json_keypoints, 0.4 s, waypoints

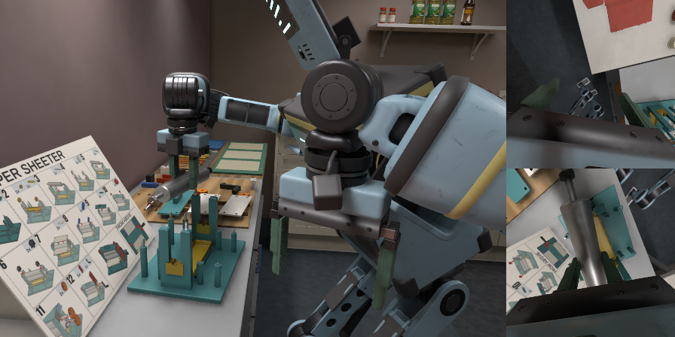R 464 -62 205, -1 -1 -100, -80 60 0, 39. L 329 418 239, 0 0 -100, 70 -71 -1, 110. Base. Camera 506 747 471, -24 -93 -27, -97 24 3
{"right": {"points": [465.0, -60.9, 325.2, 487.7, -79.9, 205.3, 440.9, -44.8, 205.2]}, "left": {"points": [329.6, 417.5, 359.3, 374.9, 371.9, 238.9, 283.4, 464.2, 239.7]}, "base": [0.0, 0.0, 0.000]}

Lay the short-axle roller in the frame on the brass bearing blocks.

{"right": {"points": [452.8, -24.6, 305.6, 473.4, -35.2, 185.5, 430.6, -15.3, 185.7]}, "left": {"points": [329.3, 417.8, 359.5, 374.7, 372.1, 239.2, 283.1, 464.4, 239.9]}, "base": [0.0, 0.1, 0.000]}
